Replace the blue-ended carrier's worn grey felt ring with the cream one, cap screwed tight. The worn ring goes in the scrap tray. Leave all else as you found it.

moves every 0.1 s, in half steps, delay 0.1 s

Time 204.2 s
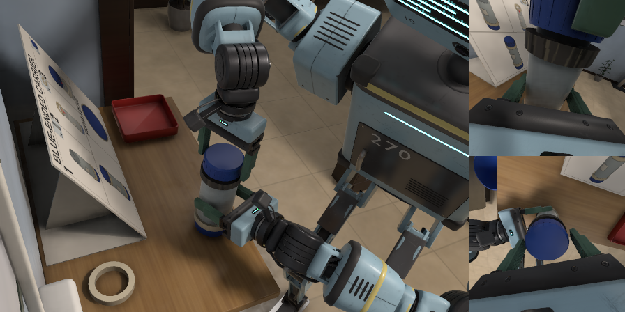C544 R515647398500600500427500569088e500577473 L511670402427517567568500574072e623664336

R500500500500616500500
R500500500501618498500
R500500500502616501500e521470492
R500498500502616501500
R500500500500616500500
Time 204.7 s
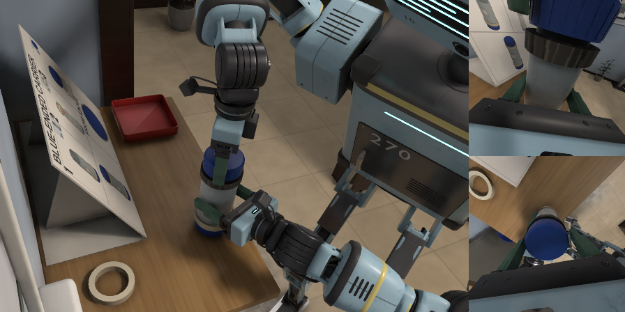C544 R515647398500600500529500596088e505569471 L511670402427517567568500574072e623664336

R500500500500614500500
R500500500503606499500e528468486
R500498500500568500500
R500500500500524500500
hold
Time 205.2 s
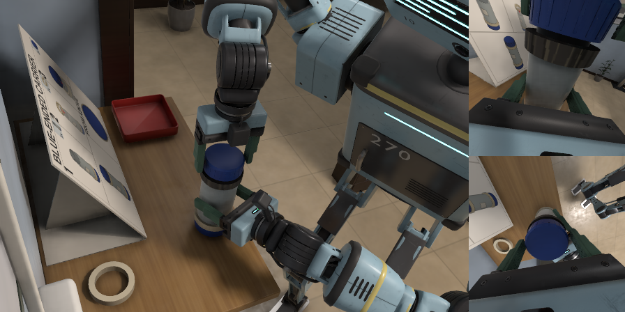C544 R515647398500600500594500533088e512560469 L511670402428517567568500574072e623664336

hold
R500500500500498500460
R500500500500498500460
R500500500500500500460
R500500500500500500490
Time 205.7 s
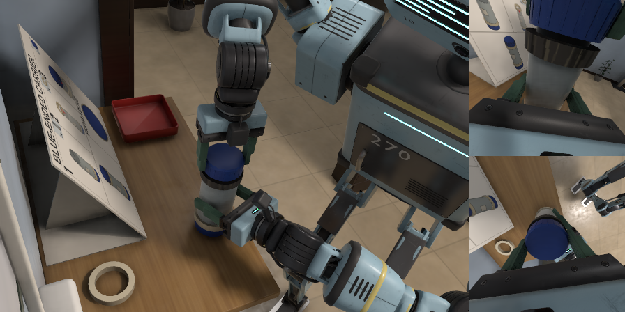C544 R515647398500600500595500532076e512560469 L511670402427517567568500574072e623664336

R500500500500492500490
R500500500500454500490
R500500500500414500500
R500500500498396499500e467536514
R500500500498392499500
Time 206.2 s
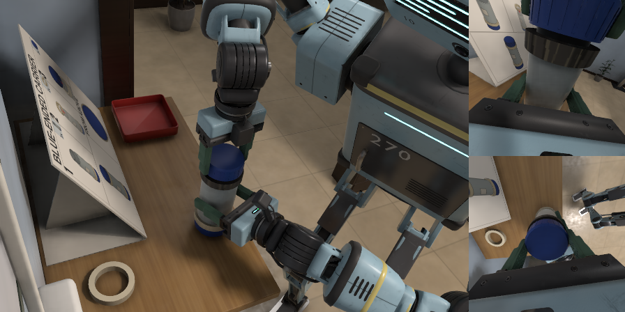C544 R515647398500600500579500562075e510563470 L511670402427517567568500574072e623664336

R500500500498390499500
R502500501498390499500e476536509
R502500501498392499500
R500500500498390499500
R500500500499390497500
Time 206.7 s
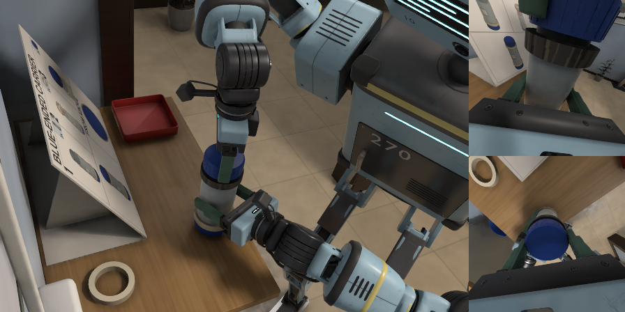C544 R515647399499600500488500599075e503572472 L511670402427517567568500574072e623664336

R501500498499390497500e482530505
R502500501498392499500
R502500501499390497500
R502500501499390497500
R502500501499392497500e486526502
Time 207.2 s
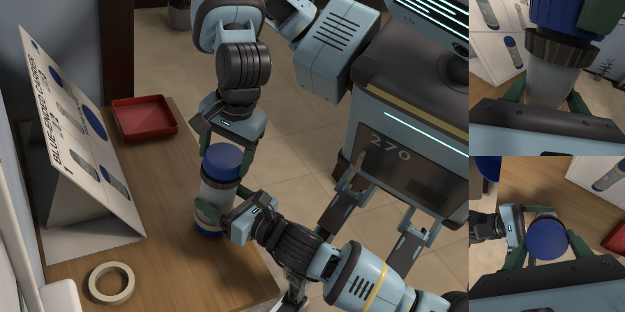C544 R515646398499600500408499540075e499578473 L511670402427517567568500574072e623664336

R502500501499392497500
R500500500499390497500
R502500501499388497500
R502500501501390498500e491522500
R502500501501390498500
